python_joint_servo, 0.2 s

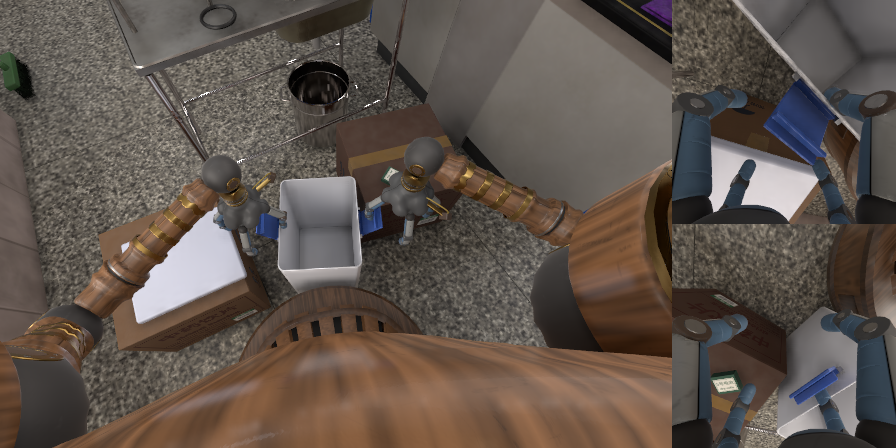R joints 84 51 -117 128 43 -97 -31, 434 -265 424, 0 -1 -100, 13 99 -1, 142, tips 0 -79 179, 80 0 179, 0 82 179, -80 0 179. L joints 68 39 -108 117 38 -100 134, 492 163 390, 0 -1 -100, -14 -99 1, 144, tips 0 84 179, 79 0 179, 0 -79 179, -79 0 179. Torso joints 12. Camera 92 -11 1233, 39 -7 -92, -18 -98 0
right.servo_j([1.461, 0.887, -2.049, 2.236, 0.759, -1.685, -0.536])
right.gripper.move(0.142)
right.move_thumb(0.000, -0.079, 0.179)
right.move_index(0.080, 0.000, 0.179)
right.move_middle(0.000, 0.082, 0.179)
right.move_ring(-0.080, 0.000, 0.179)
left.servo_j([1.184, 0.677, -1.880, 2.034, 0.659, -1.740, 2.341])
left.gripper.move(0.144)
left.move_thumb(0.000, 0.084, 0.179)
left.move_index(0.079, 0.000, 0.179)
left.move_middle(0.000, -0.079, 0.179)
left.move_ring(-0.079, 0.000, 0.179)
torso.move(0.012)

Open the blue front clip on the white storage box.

right.servo_j([1.460, 0.888, -2.031, 2.254, 0.774, -1.702, -0.529])
right.gripper.move(0.127)
right.move_thumb(0.000, -0.071, 0.178)
right.move_index(0.071, 0.000, 0.179)
right.move_middle(0.000, 0.077, 0.179)
right.move_ring(-0.071, 0.000, 0.179)
left.servo_j([1.171, 0.671, -1.874, 2.034, 0.648, -1.755, 2.353])
left.gripper.move(0.119)
left.move_thumb(0.000, 0.059, 0.177)
left.move_index(0.080, 0.000, 0.179)
left.move_middle(0.000, -0.080, 0.179)
left.move_ring(-0.080, 0.000, 0.179)
